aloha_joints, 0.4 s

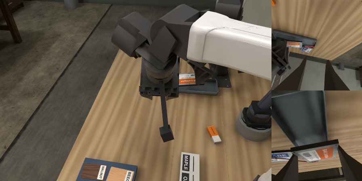R joints 67 -35 142 61 118 65, 161 -176 66, 51 -1 -86, 2 100 0, 69. L joints 29 -6 96 67 56 -53, 294 93 199, 0 -64 -77, 100 2 -1, 34. Camera 287 530 598, 11 -75 -65, -99 -12 -4
[0.511, -0.096, 1.674, 1.168, 0.977, -0.920, 0.45, 1.177, -0.610, 2.476, 1.066, 2.068, 1.143, 0.92]

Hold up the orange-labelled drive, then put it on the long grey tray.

[0.511, -0.096, 1.675, 1.168, 0.977, -0.920, 0.45, 1.158, -0.637, 2.505, 1.054, 2.065, 1.131, 0.79]
